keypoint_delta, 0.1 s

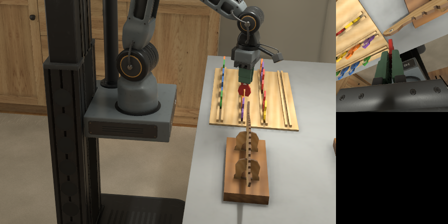R 256 683 1566, 1 100 1, -44 1 -90, 6. Base. Camera 888, 1 46 89, 100 -2 0

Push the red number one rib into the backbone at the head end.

R488500472494500495505500504
